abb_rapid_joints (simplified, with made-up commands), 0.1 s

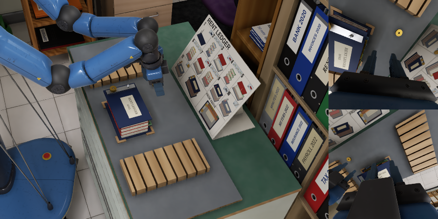R joints -7 36 87 0 -110 3, 655 -145 240, 23 3 -97, 7 -100 -1, 34. L joints -20 37 69 0 -101 -35, 627 17 148, 7 -3 -100, 82 57 4, 36. Torso joints 803. Base. Camera 599 -1176 1309, 5 66 -75, 100 -2 5
T_ROB_R: MoveAbsJ [-6.9,35.8,87.4,0.1,-110.1,3.0], v10, fine, tool0;
T_ROB_R: g_MoveTo 34.0;
T_ROB_L: MoveAbsJ [-20.0,37.1,68.8,0.1,-101.3,-35.2], v10, fine, tool0;
T_ROB_L: g_MoveTo 36.2;
Set_torso [802.9];
Set_base [0.0,0.0,0.0];

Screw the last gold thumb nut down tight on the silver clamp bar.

T_ROB_R: MoveAbsJ [-6.9,35.9,87.3,0.1,-110.0,3.0], v10, fine, tool0;
T_ROB_L: MoveAbsJ [-18.8,38.2,65.7,-0.3,-99.5,-11.1], v150, fine, tool0;
T_ROB_L: g_MoveTo 42.2;
